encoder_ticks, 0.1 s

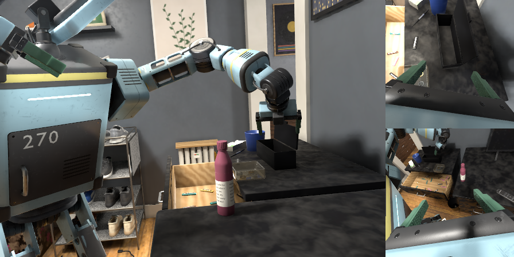R joints 101 39 -28 138 -81 87 29, 331 -82 1230, 28 74 -61, 93 -35 0, 110. L joints -35 135 32 75 -88 91 135, 509 562 1001, -27 58 -77, 90 44 2, 110. Torso joints 435. Camera 954 -360 1178, -67 73 -15, 75 66 -7
3199,2486,1735,3616,1132,3039,2379,110,1649,3587,2409,2906,1047,3084,3585,110,435

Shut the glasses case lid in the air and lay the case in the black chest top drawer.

3198,2486,1735,3616,1132,3039,2379,110,1564,3624,2428,2766,1111,3091,3594,110,435
